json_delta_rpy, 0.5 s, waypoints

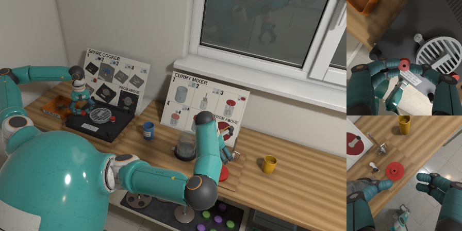R 381 -521 200, 33 -33 -88, -71 -70 0, 45, tips 0 -32 130, 12 31 131, -12 30 131. L 470 228 97, -1 1 -100, 64 -77 -1, 17, tips 0 19 129, 12 -16 131, -12 -15 131. Base. Camera -462 -585 1043, 74 25 -63, 36 -93 6

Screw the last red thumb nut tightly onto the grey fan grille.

{"right": {"thumb": {"thumb_x": 0.0, "thumb_y": 0.0, "thumb_z": 0.3}, "index": {"index_x": 0.0, "index_y": -0.6, "index_z": -0.1}, "middle": {"middle_x": 0.0, "middle_y": 0.1, "middle_z": -0.1}}, "left": {"position": {"x": 26.3, "y": 5.0, "z": 1.9}, "rotation": {"roll": 0.2, "pitch": -0.9, "yaw": 60.3}, "grip": 0.02, "thumb": {"thumb_x": 0.0, "thumb_y": -12.5, "thumb_z": -7.2}, "index": {"index_x": 0.0, "index_y": 11.4, "index_z": -6.0}, "middle": {"middle_x": 0.0, "middle_y": 10.4, "middle_z": -6.0}}, "base": {"forward": 0.0, "left": 0.1, "turn_left": 0.0}}
